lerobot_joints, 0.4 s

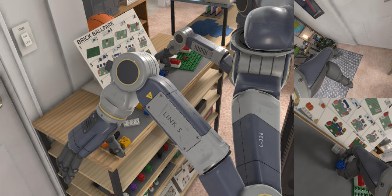R joints 56 7 -30 99 6 -67 -4, 454 -378 29, 0 0 -100, 93 -37 0, 28, tips 15 23 124, 23 67 125, 6 66 125, -10 40 65, -21 39 59. L joints 85 71 -61 119 53 -102 49, 402 411 296, 0 0 -100, -82 -57 0, 96, tips 15 12 123, 21 -106 124, 4 -106 125, -13 -107 122, -28 -104 102. Torso joints 687. Base. Camera 144 747 755, 27 -75 -60, -96 -28 -9
{"right_j1.pos": 56.3, "right_j2.pos": 6.8, "right_j3.pos": -30.5, "right_j4.pos": 98.7, "right_j5.pos": 5.8, "right_j6.pos": -67.3, "right_j7.pos": -3.9, "right_grip.pos": 29, "right_thumb_x.pos": 14.9, "right_thumb_y.pos": 23.2, "right_thumb_z.pos": 124.0, "right_index_x.pos": 23.5, "right_index_y.pos": 66.6, "right_index_z.pos": 125.1, "right_middle_x.pos": 6.4, "right_middle_y.pos": 65.7, "right_middle_z.pos": 125.0, "right_ring_x.pos": -9.8, "right_ring_y.pos": 40.3, "right_ring_z.pos": 65.4, "right_little_x.pos": -21.4, "right_little_y.pos": 38.9, "right_little_z.pos": 59.0, "left_j1.pos": 85.3, "left_j2.pos": 71.0, "left_j3.pos": -61.2, "left_j4.pos": 119.1, "left_j5.pos": 52.6, "left_j6.pos": -101.9, "left_j7.pos": 48.6, "left_grip.pos": 100, "left_thumb_x.pos": 15.1, "left_thumb_y.pos": 12.0, "left_thumb_z.pos": 123.1, "left_index_x.pos": 21.1, "left_index_y.pos": -105.7, "left_index_z.pos": 124.2, "left_middle_x.pos": 4.0, "left_middle_y.pos": -106.2, "left_middle_z.pos": 125.3, "left_ring_x.pos": -12.5, "left_ring_y.pos": -106.9, "left_ring_z.pos": 121.5, "left_little_x.pos": -28.1, "left_little_y.pos": -104.4, "left_little_z.pos": 102.2, "t1.pos": 686.7, "forward.pos": 0.0, "left.pos": 0.0, "turn_left.pos": 0.0}

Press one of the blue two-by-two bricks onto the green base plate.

{"right_j1.pos": 55.9, "right_j2.pos": 8.3, "right_j3.pos": -30.2, "right_j4.pos": 101.3, "right_j5.pos": 6.4, "right_j6.pos": -71.3, "right_j7.pos": -3.4, "right_grip.pos": 12, "right_thumb_x.pos": 17.8, "right_thumb_y.pos": 47.3, "right_thumb_z.pos": 117.1, "right_index_x.pos": 21.8, "right_index_y.pos": 54.4, "right_index_z.pos": 122.1, "right_middle_x.pos": 5.7, "right_middle_y.pos": 53.7, "right_middle_z.pos": 120.6, "right_ring_x.pos": -9.8, "right_ring_y.pos": 40.3, "right_ring_z.pos": 61.2, "right_little_x.pos": -20.1, "right_little_y.pos": 39.5, "right_little_z.pos": 54.7, "left_j1.pos": 85.3, "left_j2.pos": 71.0, "left_j3.pos": -61.2, "left_j4.pos": 119.1, "left_j5.pos": 52.6, "left_j6.pos": -101.9, "left_j7.pos": 48.6, "left_grip.pos": 100, "left_thumb_x.pos": 15.1, "left_thumb_y.pos": 12.0, "left_thumb_z.pos": 123.1, "left_index_x.pos": 21.1, "left_index_y.pos": -105.7, "left_index_z.pos": 124.2, "left_middle_x.pos": 4.0, "left_middle_y.pos": -106.2, "left_middle_z.pos": 125.3, "left_ring_x.pos": -12.5, "left_ring_y.pos": -106.9, "left_ring_z.pos": 121.5, "left_little_x.pos": -28.1, "left_little_y.pos": -104.4, "left_little_z.pos": 102.2, "t1.pos": 686.7, "forward.pos": 0.0, "left.pos": 0.0, "turn_left.pos": 0.0}
